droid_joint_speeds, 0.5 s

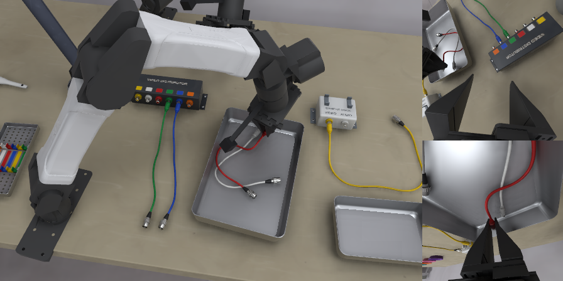R joints 35 35 79 47 79 -30, 435 -25 35, 16 35 -92, -92 39 -1, 10. L joints 17 -7 126 48 59 70, 270 105 102, 2 -55 -84, -75 54 -37, 75. Camera 438 -538 693, -14 57 -81, 97 25 1

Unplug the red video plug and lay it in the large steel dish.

[0.01, 0.04, 0.07, -0.11, 0.00, 0.01, 1.00, 0.00, 0.00, 0.00, 0.00, 0.00, 0.00, 0.00]
